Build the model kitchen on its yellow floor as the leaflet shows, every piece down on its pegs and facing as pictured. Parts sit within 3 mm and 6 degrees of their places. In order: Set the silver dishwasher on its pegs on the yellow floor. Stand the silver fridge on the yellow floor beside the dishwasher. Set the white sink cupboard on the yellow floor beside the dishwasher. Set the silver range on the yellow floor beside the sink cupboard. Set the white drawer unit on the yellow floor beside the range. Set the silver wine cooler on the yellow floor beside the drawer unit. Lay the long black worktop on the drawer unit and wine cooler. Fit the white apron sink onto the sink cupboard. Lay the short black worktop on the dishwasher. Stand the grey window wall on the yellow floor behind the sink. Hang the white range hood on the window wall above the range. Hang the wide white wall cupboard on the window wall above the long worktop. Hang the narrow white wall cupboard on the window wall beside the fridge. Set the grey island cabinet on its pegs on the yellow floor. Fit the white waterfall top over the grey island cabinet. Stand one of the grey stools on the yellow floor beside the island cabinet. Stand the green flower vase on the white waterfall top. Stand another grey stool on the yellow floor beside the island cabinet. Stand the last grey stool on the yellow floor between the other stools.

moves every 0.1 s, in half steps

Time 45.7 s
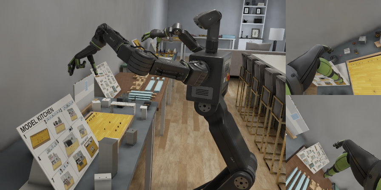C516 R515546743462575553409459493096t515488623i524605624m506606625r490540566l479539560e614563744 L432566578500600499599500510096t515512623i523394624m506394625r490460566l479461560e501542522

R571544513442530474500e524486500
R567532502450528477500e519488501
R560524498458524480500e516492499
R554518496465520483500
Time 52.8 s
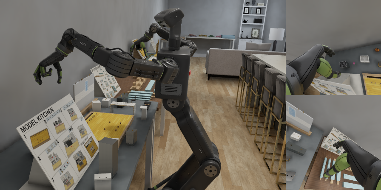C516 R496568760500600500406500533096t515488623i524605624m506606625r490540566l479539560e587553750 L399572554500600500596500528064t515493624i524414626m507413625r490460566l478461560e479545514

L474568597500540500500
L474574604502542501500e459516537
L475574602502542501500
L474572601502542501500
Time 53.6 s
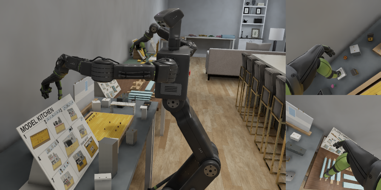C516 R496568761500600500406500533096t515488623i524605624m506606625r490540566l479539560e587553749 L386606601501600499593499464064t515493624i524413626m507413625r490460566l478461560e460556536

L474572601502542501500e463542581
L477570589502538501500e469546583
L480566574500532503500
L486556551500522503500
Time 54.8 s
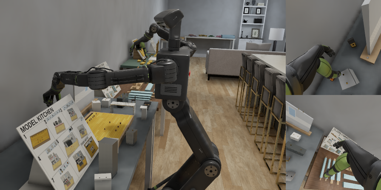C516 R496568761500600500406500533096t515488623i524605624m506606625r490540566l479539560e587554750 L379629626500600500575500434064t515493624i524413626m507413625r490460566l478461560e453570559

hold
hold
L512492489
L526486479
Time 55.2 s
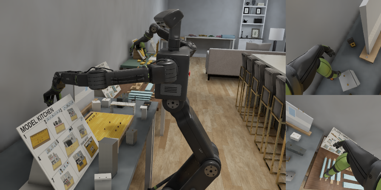C516 R496568761500600500406500533096t515488623i524605624m506606625r490540566l479539560e587554750 L381628625500600500575500434064t515493624i524413626m507413625r490460566l478461560e453570558

L541484470
L548488465500498500500
L544496468e514486451
L534502475
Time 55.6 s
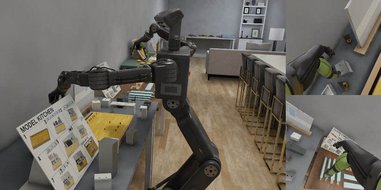C516 R496568761500600500406500533096t515488623i524605624m506606625r490540566l479539560e587553750 L390626618499600500576501435064t515493624i524414626m507413625r490460566l478461560e456567545

L519506487
L506508495
L501504498
hold
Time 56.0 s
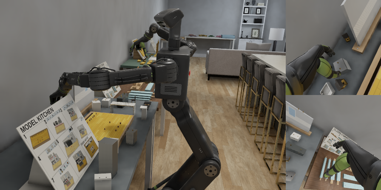C516 R496568761500600500406500533096t515488623i524605624m506606625r490540566l479539560e587553750 L391628618500600500576500435064t515493624i524413626m507413625r490460566l478461560e457567543

hold
hold
L505504496t500495500i500504500m500505500
L506514495
L506528495501502498500t500495500m500505500
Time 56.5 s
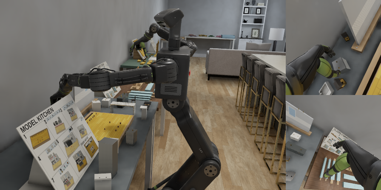C516 R496568761500600500406500533096t515488623i524605624m506606625r490540566l479539560e587553750 L392631617500600500576500435057t515489625i523417626m506417625r490460566l478461560e457568543

L507536493t500496500i500504500m500505500
L505530496t500496500i500504500m500505500
L505522496t500501500i500504500m500505500
L501510498i500505500m500505500
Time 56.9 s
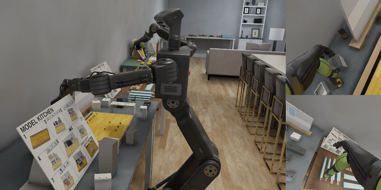C516 R496568761500600500406500533096t515488623i524605624m506606625r490540566l479539560e587553750 L393637617500600500575500434050t515486625i523421626m506422625r490460566l478461560e458572543

L501502498i500505500m500501500
Li500506500
Li500506500
Lt500495499i500503499m500503499
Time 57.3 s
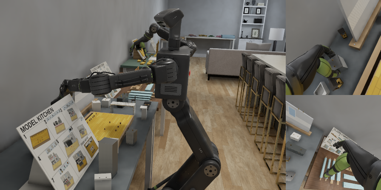C516 R496568761500600500406500533096t515488623i524605624m506606625r490540566l479539560e587553750 L393637617500600500575500434049t515489624i524427626m506423625r490460566l478461560e458572543

Lt501486499i500505499m500507499r500500498l501500498
Lt501478497i499508498m500510498r500500497
Lt501477497i499511498m499509498l501500497
Lt501477496i499513497m499511497r500500497
Lr500500497l501500497
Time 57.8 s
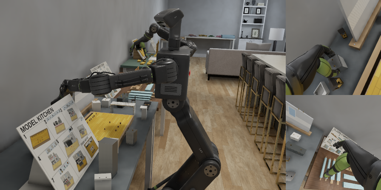C516 R496568761500600500406500533096t515488623i524605624m506606625r490540566l479539560e587553750 L393637617500600500575500434045t515486624i524426626m506426625r490460563l479461557e458572543

Lt502477496
Lm500511497r500500497l500500498
Ll500500498
hold
L502492497r500499498l500499498
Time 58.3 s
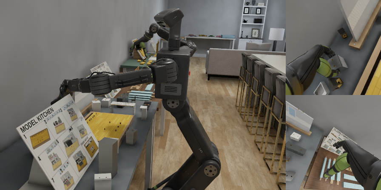C516 R496568761500600500406500533096t515488623i524605624m506606625r490540566l479539560e587553750 L393637617500600500575500434044t515486624i524427625m507426625r490460559l479461553e458572543

L504484498
L506470502500504500500
L512460504500510500500r500499498l500499499
L528456509500520500500
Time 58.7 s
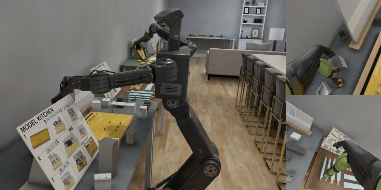C516 R496568761500600500406500533096t515488623i524605624m506606625r490540566l479539560e587553749 L394632617500600500573500432044t515486624i524427625m507426625r490459557l478460552e458570542

L545458516500532500500e505482486
L561468525500544500500t503477496r499498499l500499499e502484490
Re500498500 L569476531500552500500
L578484532500556500500
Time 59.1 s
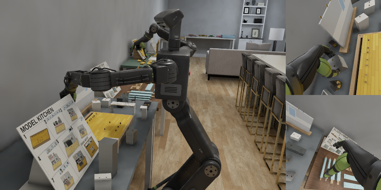C516 R496568761500600500406500533096t515488623i524605624m506606625r490540566l479539560e587553750 L406625623500600499548499412044t516486625i524427625m507427625r490457556l478458551e459567539

L575480533503556500500
L578488532501558498500
L575486533500556500500
L565492529500550500500
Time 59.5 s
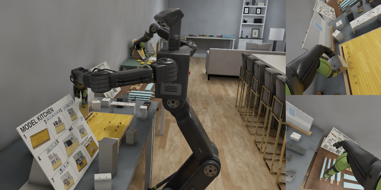C516 R496568761500600500406500533096t515488623i524605624m506606625r490540566l479539560e588553749 L423622630499600500507500400044t516486625i524427625m507427625r489457556l478458551e458568541

L554502523501540498500
L539510515501526498500
L523512506500516500500
L509510501
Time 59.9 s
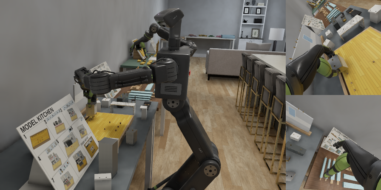C516 R496568761500600500406500533096t515488623i524605624m506606625r490540566l479539560e587553749 L431624634499600500484500401044t516486625i524427625m507427625r489457556l478458551e458571543

L503508500
hold
hold
L501496498500500500500
hold
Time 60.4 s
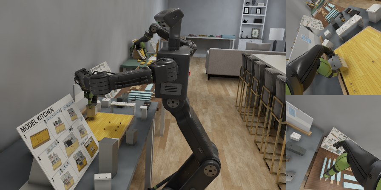C516 R496568761500600500406500533096t515488623i524605624m506606625r490540566l479539560e587553749 L431625635500600500484500401044t516486625i524427625m507427625r489457556l478458551e457572544

hold
Lt501476496i498512498
hold
L502498497
hold
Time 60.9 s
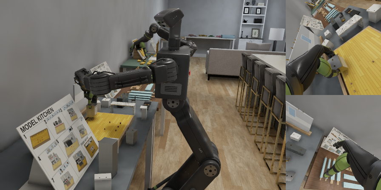C516 R496568761500600500406500533096t515488623i524605624m506606625r490540566l479539560e587553749 L431625635500600500484500401044t516486625i524427626m506427625r489457556l478458551e457572544

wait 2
L502500497
L502502497500502500500
L502502497499502502500
L501504498499502502500
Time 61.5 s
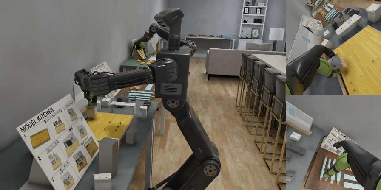C516 R496568761500600500406500533096t515488623i524605624m506606625r490540566l479539560e587553749 L432626634500600500483500401044t516486625i524427626m506427625r489457556l478458551e457572544

L501506498
L501506498
L501506498
L501508498
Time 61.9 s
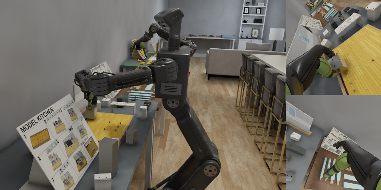C516 R496568761500600500406500533096t515488623i524605624m506606625r490540566l479539560e587553749 L431628635499600499482499402044t516486625i524427626m506427625r489457556l478458551e457573544

L501510498
L501510498
L501506498t500477495
hold
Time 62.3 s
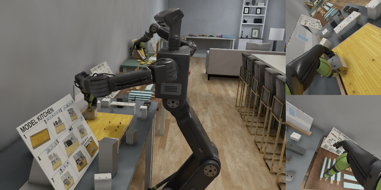C516 R496568761500600500406500533096t515488623i524605624m506606625r490540566l479539560e587553749 L431630635499600499482499402044t516486625i524427626m506427625r489457556l478458551e458574545

hold
Lt500488499i499506499m500506499
Lt501500500i500500501m500501500
Lt501502500i500498500m500498500
Lt500504500i500496500m500496500
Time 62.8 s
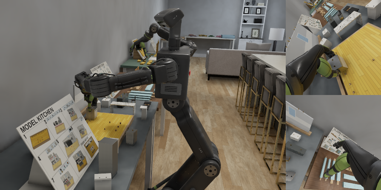C516 R496568761500600500406500533096t515488623i524605624m506606625r490540566l479539560e587553749 L431630635499600499482499402048t516489624i524425626m507425625r489457556l478458551e458574545

Lt500508500i500487499m500488500r500501502l500501501
Lm500489500r501503503l501503503
Lt500502500i500493500r500501505l500501504
Lt500498500m500498500r500501504l501501503
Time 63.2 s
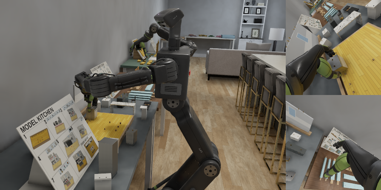C516 R496568761500600500406500533096t515488623i524605624m506606625r490540566l479539560e587553749 L431630635499600499482499402066t515495624i524414626m507414625r490459560l478460554e458574545

Lr500499505l501501506
Lr500501505
Lr500501504
Lr500500502
Lr500500501
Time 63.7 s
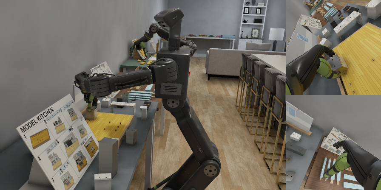C516 R496568761500600500406500533096t515488623i524605624m506606625r490540566l479539560e587553749 L431630635499600499482499402063t515493624i523414626m507414625r490459565l479461559e458574545

L502496497t500506500i500494500m500494500
L502492497
L502480497
L502464494
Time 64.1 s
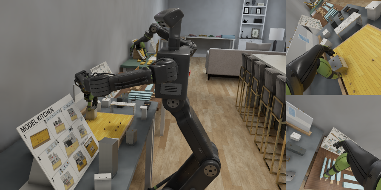C516 R496568761500600500406500533096t515488623i524605624m506606625r490540566l479539560e587553749 L431628635499600499482499402074t515498624i524408626m507409625r490460566l479461559e458574544

L505454482502496501500e503474482
L514452463500490500500e513470460
L520456436500482500500e527474436
L526466411500474500500e546476413
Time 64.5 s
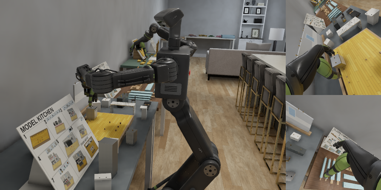C516 R496568761500600500406500533096t515488623i524605624m506606625r490540566l479539560e588552749 L434618624498600499493499400075t515499624i524408626m507408625r490460566l479461559e461568535

Re496506502 L532478391501468498500e565482399
L535482383501466498500e582484396
Re494502501 L539488378500466500500e599486400
L536486381500466500500
